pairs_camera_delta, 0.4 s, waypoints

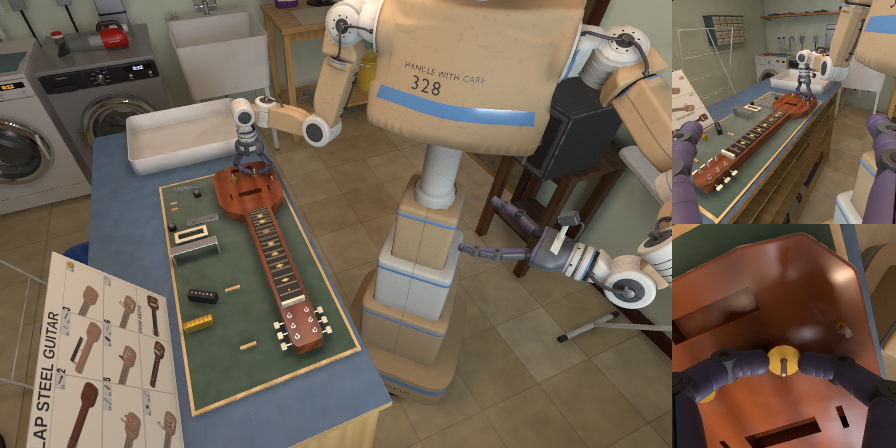R -279 -172 1336, 1 70 72, 100 3 -4, 19, tips 0 -19 129, 0 17 130. L 273 0 720, -79 -38 48, 61 -57 55, 126, tips 0 75 146, 0 -74 147. Base. Camera 888, -1 -70 -71

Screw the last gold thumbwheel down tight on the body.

R: position x=+0 y=+0 z=+1 rotation rx=+0.2 ry=+7.3 rz=+7.6 grip=-16 thumb thumb_x=+0 thumb_y=+1 thumb_z=+0 index index_x=+0 index_y=-4 index_z=-1 | L: position x=+1 y=+0 z=+0 | base forward=+0 left=+0 turn_left=+0.0
